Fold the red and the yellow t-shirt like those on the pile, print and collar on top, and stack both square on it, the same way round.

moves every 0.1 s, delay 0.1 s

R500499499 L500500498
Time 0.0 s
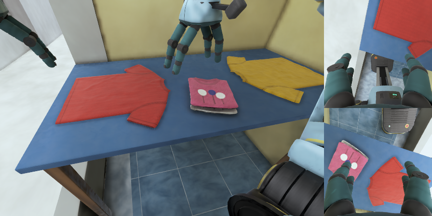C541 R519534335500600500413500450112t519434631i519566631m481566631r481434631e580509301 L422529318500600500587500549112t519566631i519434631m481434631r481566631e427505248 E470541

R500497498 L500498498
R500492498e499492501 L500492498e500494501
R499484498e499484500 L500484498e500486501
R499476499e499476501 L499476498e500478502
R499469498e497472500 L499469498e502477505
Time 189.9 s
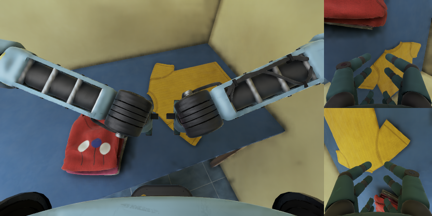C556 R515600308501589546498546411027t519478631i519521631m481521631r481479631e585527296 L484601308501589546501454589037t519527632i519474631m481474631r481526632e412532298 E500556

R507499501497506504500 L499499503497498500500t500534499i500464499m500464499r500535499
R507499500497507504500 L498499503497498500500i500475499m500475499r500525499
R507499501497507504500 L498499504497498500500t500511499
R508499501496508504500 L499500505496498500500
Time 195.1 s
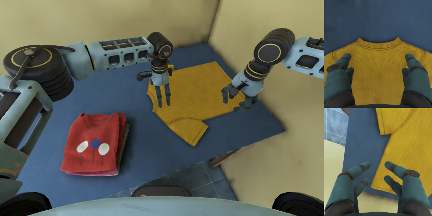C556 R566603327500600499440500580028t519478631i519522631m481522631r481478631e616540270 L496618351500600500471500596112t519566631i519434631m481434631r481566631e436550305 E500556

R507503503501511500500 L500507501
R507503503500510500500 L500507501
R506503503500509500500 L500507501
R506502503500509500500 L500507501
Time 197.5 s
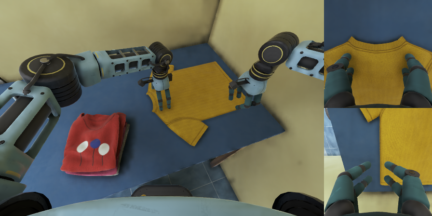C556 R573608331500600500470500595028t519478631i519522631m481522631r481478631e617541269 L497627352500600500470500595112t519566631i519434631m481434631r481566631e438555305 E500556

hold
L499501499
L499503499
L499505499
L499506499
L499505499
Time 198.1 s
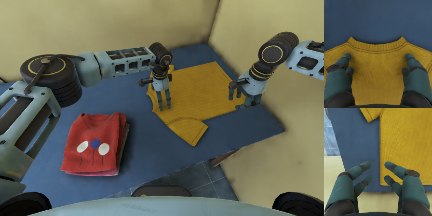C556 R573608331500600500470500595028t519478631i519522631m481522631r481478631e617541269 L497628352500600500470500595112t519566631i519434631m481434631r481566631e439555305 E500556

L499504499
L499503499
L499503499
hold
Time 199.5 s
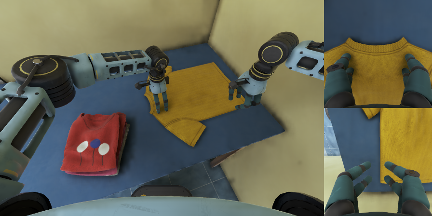C556 R573608331500600500470500595028t519478631i519522631m481522631r481478631e617541269 L494629350501600501470500595112t519566631i519433631m481434631r481566631e434555305 E500556

L486502491
L486502491
L487502490t501499500
L487502490
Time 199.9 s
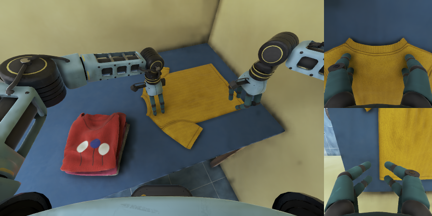C556 R573608331500600500470500595028t519478631i519522631m481522631r481478631e617541269 L489629348501600501470500595112t518567631i519433631m481434631r481566631e429555304 E500556

L487502490t501498500
L487502491m500501500
L486502491i500502500
L486502491500500501500
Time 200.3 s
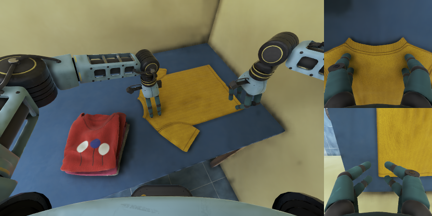C556 R573608331500600500470500595028t519478631i519522631m481522631r481478631e617541269 L486629345501600500470500595112t518565631i519433631m481434631r481566631e424554303 E500556

L486502490m500501500
L487501490t501500501
L487502490
L489502492i500501501
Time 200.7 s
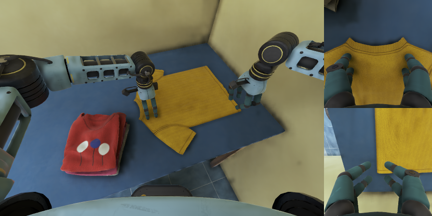C556 R573608331500600500470500595028t519478631i519522631m481522631r481478631e617541269 L482629342500600501470500595112t519566631i519434631m481434631r481566631e420553302 E500556

hold
hold
L497502498t500499501
Lr500500501
Lt500498500
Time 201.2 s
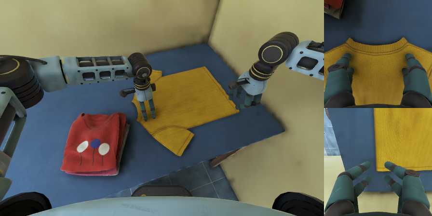C556 R573608331500600500470500595028t519478631i519522631m481522631r481478631e617541269 L480629341500600500470500595112t519567631i519434631m481434631r481566631e417553302 E500556

L498501499
L498495498t500498500
L499488497
L500482496
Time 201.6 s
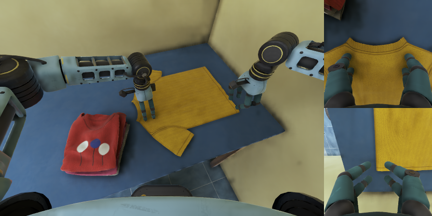C556 R573608331500600500470500595028t519478631i519522631m481522631r481478631e617541269 L480628340500600500470500595112t519565631i519435632m481434631r481566632e417553301 E500556

L501480496t500501499i500499499r500500499
L501485497m500499500
Lt500501500
hold
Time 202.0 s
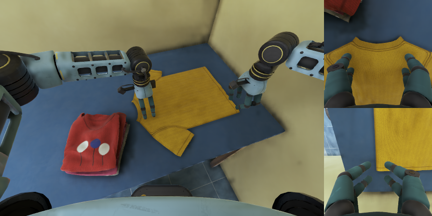C556 R573607331500600500470500595028t519478631i519522631m481522631r481478631e617541269 L480623340500600501470499595112t519566631i519434631m481434631r481566631e416550301 E500556

hold
hold
L503496495500498499500t500494500i500507500m500507500r500493500
R500500500 L506493490500497499500t500488500i500513500m500513500r500487500
R500501500 L510490486500495500500t500489500i500513500r500488500
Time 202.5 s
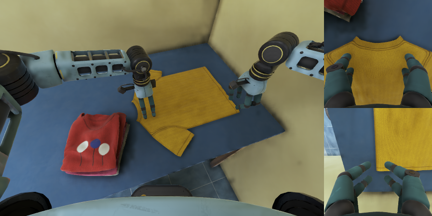C556 R573607331500600500470500595028t519478631i519522631m481522631r481478631e617541269 L481622339500600500470500595112t519565631i519435631m481435631r481565631e416550301 E500556

R501502500 L511489484499495500500t500489500i500512500m500511500r500488500
R501503500 L513488483499494500500t500489500i500512500m500511500r500488500
R501503501 L514487482499494500500t500489500i500512500m500511500r500488500
R501503501 L515487480500493500500t500489500i500512500m500511500r500488500
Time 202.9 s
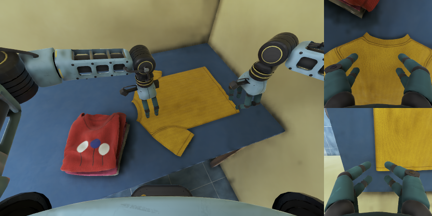C556 R574608331500600500470500595028t519478631i519522631m481522631r481478631e617542269 L484619335500600500464500593083t519549632i519451631m481449631r481550631e417548301 E500556

R501503501 L516487479500492500500t500489500i500512500m500511500r500488500
R501504501 L517488477500492499500t500489500i500512500m500511500r500488500
R501504502501500501500 L518489476500491499500t500489500i500512500m500512500r500488500
R502504502 L519490475500491500500t500488500i500512500m500512500r500488500
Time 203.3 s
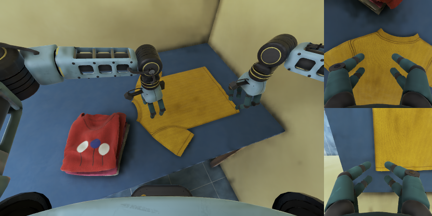C556 R574610332500600500470500595028t519478631i519522631m481522631r481478631e617542270 L491614327500600500455500589051t519534632i519466631m481464631r481534631e419546302 E500556

R502504503 L519492474500490500500t500494500i500507500m500512500r500493500
R503505503 L520494473499490500500t500494500i500505500m500506500r500494500
R502506503 L520496473499490499500i500504500m500506500r500496500
R503506503500499499500 L521498471499489499500t500493498i500508498m500507498r500492498
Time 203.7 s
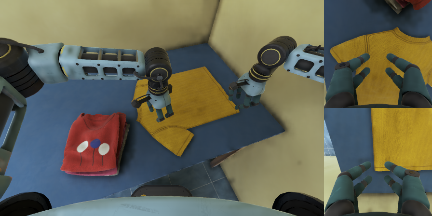C556 R575611333499600500470500595028t519478631i519522631m481522631r481478631e617543270 L496612320500600500447500585034t519525632i519475631m481475632r481525631e422545303 E500556

R503506503 L522501470500488500500t500498499i500501499m500502499r500498499
R504506503 L523504467500487500500i500501500
R504507504 L524506467500487500500i500498501r500502501
R505507504 L523507467500487500500m500500501
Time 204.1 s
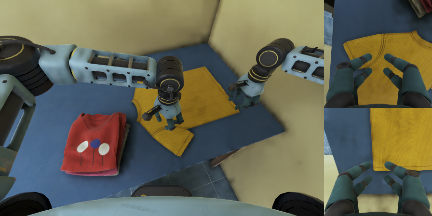C556 R576614335500600500469500595028t519478631i519522631m481522631r481478631e616543271 L504612310500600500436500577026t519521630i519479630m481478630r481521630e428545304 E500556

R505507504 L522508469500488499500e524502502
R504508504 L519509472500489499500
R503508503 L516510477500490499500
R503507503 L511510483499492500500
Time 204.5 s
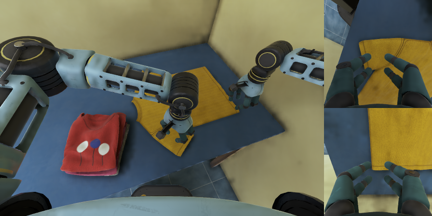C556 R578616336500600500469500595028t519478631i519522631m481522631r481478631e616544272 L512615300500600500425500567028t519521631i519478631m481478631r481522631e436546305 E500556

R502507502 L507509488500494500500
R501507501 L504509493500496500500
R501507500 L503509495500497499500
R500507500 L501509497
